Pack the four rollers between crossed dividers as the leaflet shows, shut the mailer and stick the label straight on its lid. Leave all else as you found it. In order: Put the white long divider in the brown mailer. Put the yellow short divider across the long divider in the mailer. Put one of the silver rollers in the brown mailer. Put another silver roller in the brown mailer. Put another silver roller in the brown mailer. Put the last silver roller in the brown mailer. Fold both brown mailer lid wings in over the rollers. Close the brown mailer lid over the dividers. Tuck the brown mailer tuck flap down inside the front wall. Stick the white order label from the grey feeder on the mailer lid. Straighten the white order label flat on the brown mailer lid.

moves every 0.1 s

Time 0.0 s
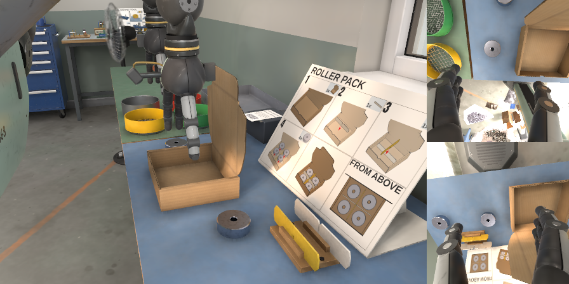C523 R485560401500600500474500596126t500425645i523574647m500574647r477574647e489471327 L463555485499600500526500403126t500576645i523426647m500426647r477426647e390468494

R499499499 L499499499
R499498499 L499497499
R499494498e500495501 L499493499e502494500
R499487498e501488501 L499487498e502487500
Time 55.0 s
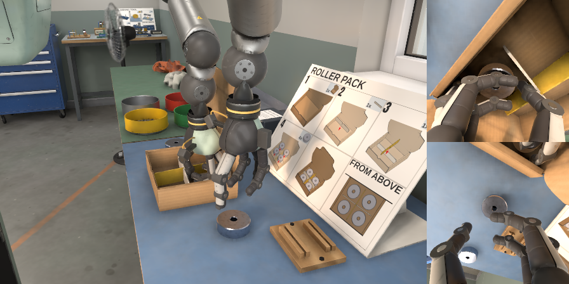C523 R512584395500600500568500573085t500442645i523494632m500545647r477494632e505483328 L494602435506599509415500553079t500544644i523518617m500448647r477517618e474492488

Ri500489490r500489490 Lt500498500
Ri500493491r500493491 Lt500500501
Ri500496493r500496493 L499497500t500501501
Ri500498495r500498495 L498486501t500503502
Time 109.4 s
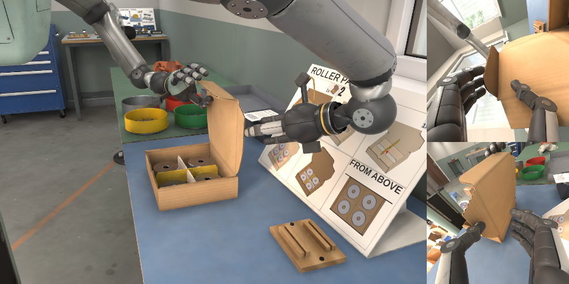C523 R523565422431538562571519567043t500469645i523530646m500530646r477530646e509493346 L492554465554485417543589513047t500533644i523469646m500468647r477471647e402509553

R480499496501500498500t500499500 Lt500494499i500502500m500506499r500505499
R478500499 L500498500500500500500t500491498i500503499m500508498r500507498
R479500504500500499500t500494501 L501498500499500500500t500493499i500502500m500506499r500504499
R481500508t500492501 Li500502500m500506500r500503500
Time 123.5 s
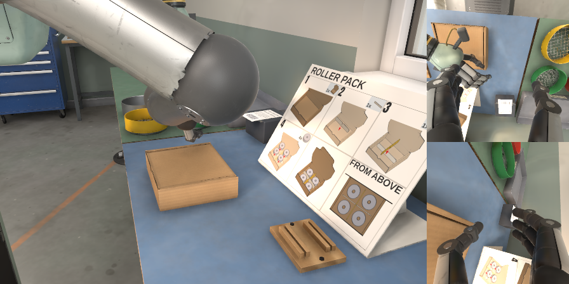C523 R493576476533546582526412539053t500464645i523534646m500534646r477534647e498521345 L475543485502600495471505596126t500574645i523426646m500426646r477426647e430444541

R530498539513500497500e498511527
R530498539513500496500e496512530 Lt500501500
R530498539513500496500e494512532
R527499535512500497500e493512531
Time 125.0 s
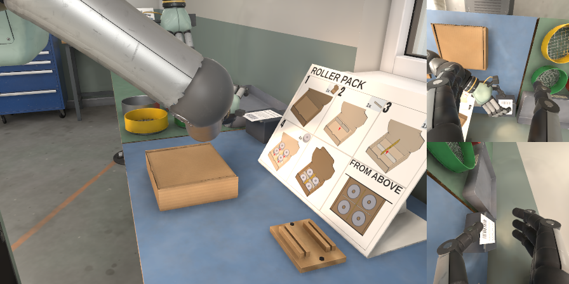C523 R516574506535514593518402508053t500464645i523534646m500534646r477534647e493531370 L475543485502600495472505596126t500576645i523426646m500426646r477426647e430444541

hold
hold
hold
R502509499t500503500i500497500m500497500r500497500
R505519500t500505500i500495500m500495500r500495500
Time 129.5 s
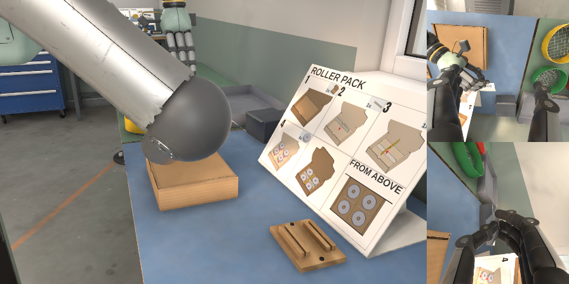C523 R498571474539514591521402506000t500493644i523504645m500506647r477503646e491532344 L475543485502600495472505596126t500576645i523426646m500426646r477426647e430444541

R470500454501502501500e487503466 L502504497
R469500453501502501500m500491496r500500501e486502467 L506513494
R470500454502502501500e483502467 L511523490
R471500454502502501500e481501467 L515531487
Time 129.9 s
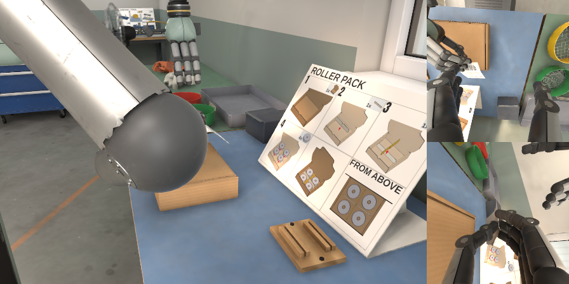C523 R485572454542514590524403504000t500493644i523504645m500506647r477504647e484533328 L479550481501600495472505596126t500576645i523426646m500426646r477426647e435446539

R471501454501502500500e480500467 L517536485500499500500
R471502455501502500500e480499469 L517536485
R475508464500501503500 L515533487
R483517480499501508500 L513528489
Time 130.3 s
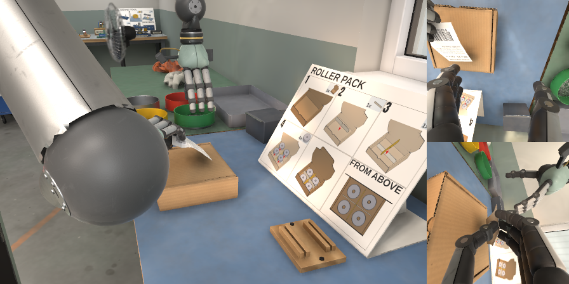C523 R474575437543516589528404504000t500493644i523504645m500506647r477503647e476532315 L486566475501600495471505596126t500576645i523426646m500426646r477426647e448455532

R491522494498500510500 L510521492
R497519503498500508500 L506514495
R500513505498500505500 L503508497
L500503498
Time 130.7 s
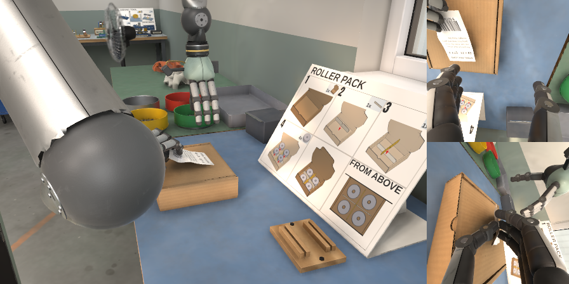C523 R473582437541522588538408506000t500493644i523504645m500506647r477503647e475533315 L489571473501600495471505596126t500576645i523426646m500426646r477426647e453460529

R499500500500500501500 L499500499
hold
hold
R499500500
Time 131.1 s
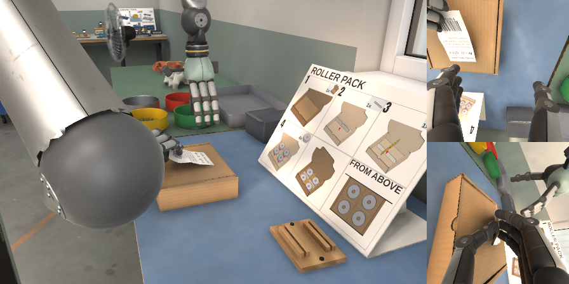C523 R473582437541523588538408506000t500493644i523504645m500506647r477503647e475533315 L489571473501600495471505596126t500576645i523426646m500426646r477426647e453460529

L499499501
R498500501 L499499502
R498500501m500490495
hold
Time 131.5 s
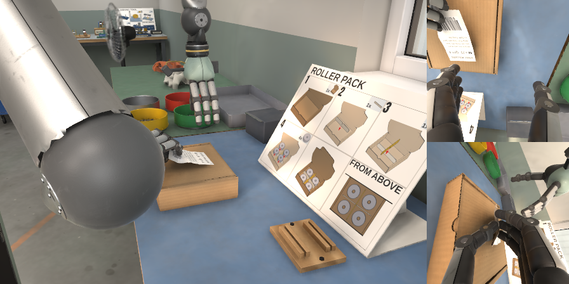C523 R473582437541523588538408506000t500493644i523504645m500506647r477503647e475533315 L489571474501600495471505596126t500576645i523426646m500426646r477426647e453460529

hold
R499500500500502500500
R500500500500503500500
R500500500500503500500
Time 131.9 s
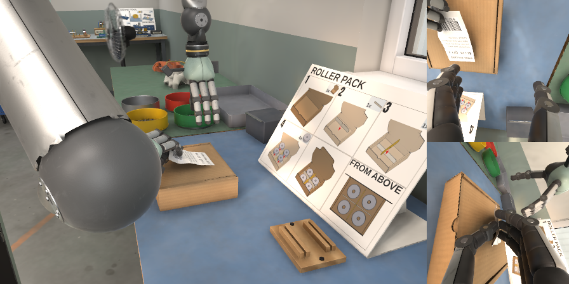C523 R473582437544523587539408505000t500493644i523504645m500506647r477503647e474535316 L489571473501600495471505596126t500576645i523426646m500426646r477426647e453460529

R500499500500503500500
hold
hold
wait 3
R499499501
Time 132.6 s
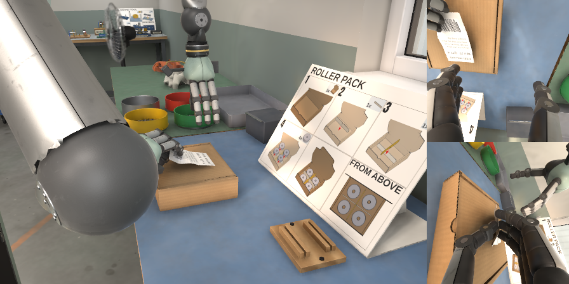C523 R473582437546523586539408504000t500493644i523504645m500506647r477503647e473536316 L489571473501600495471505596126t500576645i523426646m500426646r477426647e453460529

hold
R499499500
hold
hold
L497509492501500498500
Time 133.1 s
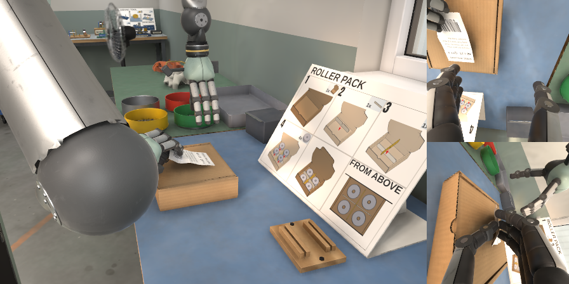C523 R473582438546523586539408504000t500493644i523504645m500506647r477504647e473536316 L490572473502600495471505596126t500576645i523426646m500426646r477426647e453460529

R499499500 L495519483501500497500e514510486
L494525478501500497500e517514483
L493527478501500496500
L495527485
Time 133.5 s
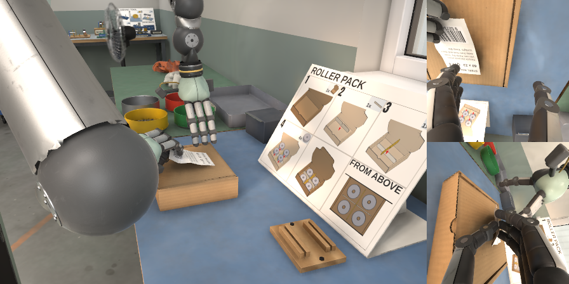C523 R473582437546523586539408504000t500493644i523504645m500506647r477504647e473536316 L487583464507600497472505596126t500576645i523426646m500426646r477426647e459467523

L497523493
L498519497500500499500
L498516500
L498512502
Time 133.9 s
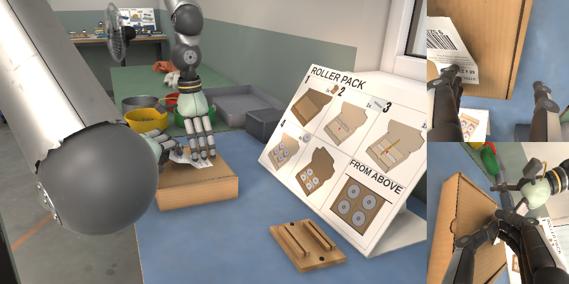C523 R473582437546523586539408504000t500493644i523504645m500506647r477503647e473536316 L487592463507600497472505596126t500576645i523425646m500426646r477426647e462474520

Rr500496498 L498509503e499513503
L498510504e499515504
L497511505i500503502e499514503
Re503500502 L498510504503499501500m500503502r500502501e502511497
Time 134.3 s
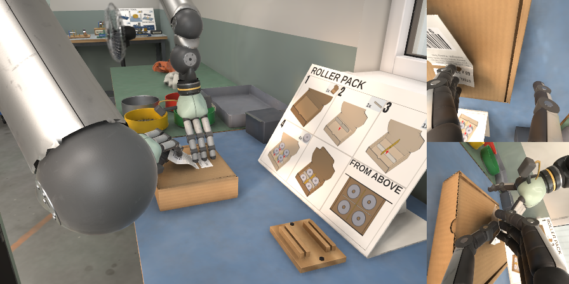C523 R473582438546523586539408504000t500492644i523504645m500506647r477501646e473536316 L487593464509599493472509596126t500576645i523420644m500422644r477422645e459478525

Rm500489495r500499499 Li500507504m500505503r500504502
Li500509504m500507503r500505502
Li500510504m500508503r500506502
Rt500501500i500503500m500502500r500504501 Li500511504m500508503r500507502
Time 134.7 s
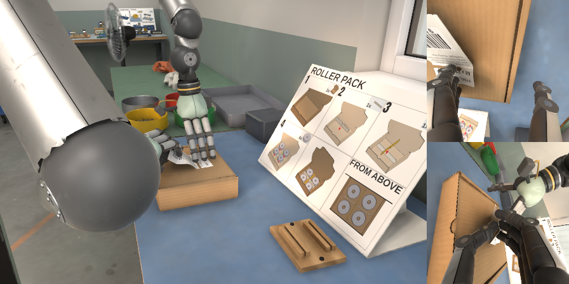C523 R473582438546523586539408504000t500492644i523504645m500506647r477502645e474536317 L487593464509599492472510595126t500576645i523422645m500423645r477423645e458479526

Rt500501500r500502500 L498508502i500511505m500509504
Rt500501500m500502500r500502500 Li500512505r500507503
Ri500502500m500502500r500502500 Li500512505m500509504
Rt500501500i500502500m500502500r500503501 Li500513505m500509504
